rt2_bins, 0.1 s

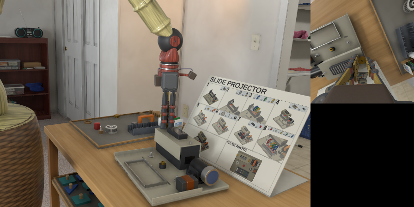R 570 -210 118, 1 -1 -100, 57 82 0, 23. Base. Camera -126 -936 435, 64 73 -24, 76 -65 5

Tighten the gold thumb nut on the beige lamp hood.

0 128 128 128 128 128 128 255 128 128 128
